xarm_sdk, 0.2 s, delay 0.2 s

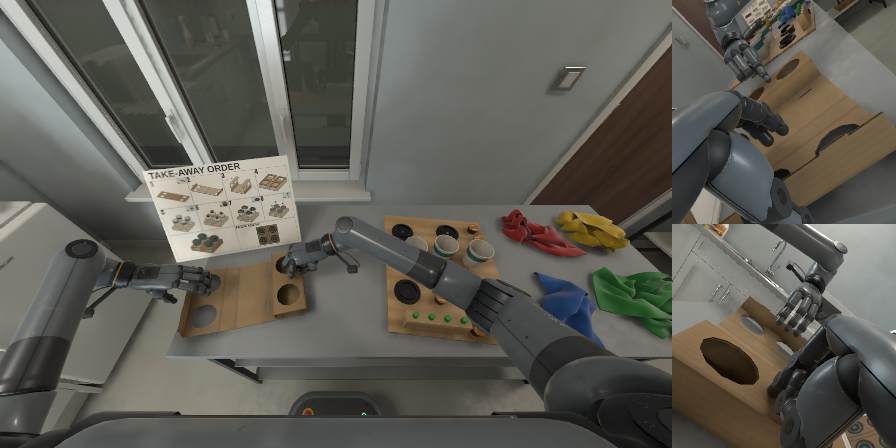R 458 129 52, -11 48 -87, -19 85 49, 0, tips 23 44 81, 24 50 125, 6 44 75, -13 40 67. L 391 408 58, 5 -23 -97, -20 95 -24, 87, tips 18 5 124, 28 -98 125, 6 -99 125, -17 -99 121. Base. Head 0 49. Camera 125 -2 654, 66 0 -75, 0 -100 0
right.set_servo_cartesian([457.7, 129.1, 52.5, 150.6, 0.0, -167.2])
right.set_gripper_position(0)
right.move_thumb(23.4, 43.7, 80.8)
right.move_index(23.7, 50.0, 124.6)
right.move_middle(5.6, 44.1, 75.4)
right.move_ring(-13.1, 40.0, 67.0)
left.set_servo_cartesian([390.9, 407.9, 57.6, -166.1, 0.0, -167.9])
left.set_gripper_position(767)
left.move_thumb(17.6, 4.6, 124.1)
left.move_index(28.3, -98.2, 124.7)
left.move_middle(5.6, -98.9, 124.5)
left.move_ring(-17.3, -98.9, 121.4)
base.move(0.0, 0.0, 0.0)
head.move(0.0, 48.7)

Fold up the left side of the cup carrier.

right.set_servo_cartesian([457.7, 129.0, 38.3, 151.5, -0.1, -167.3])
right.move_thumb(24.3, 43.3, 80.5)
right.move_index(23.7, 51.7, 124.6)
right.move_middle(5.6, 43.6, 75.9)
right.move_ring(-13.1, 40.0, 66.9)
left.set_servo_cartesian([392.1, 412.1, 55.7, -162.6, -0.2, -167.9])
left.set_gripper_position(775)
left.move_thumb(17.9, 5.4, 124.1)
left.move_index(27.9, -98.5, 124.6)
left.move_middle(5.6, -99.5, 124.4)
left.move_ring(-17.4, -99.2, 121.3)
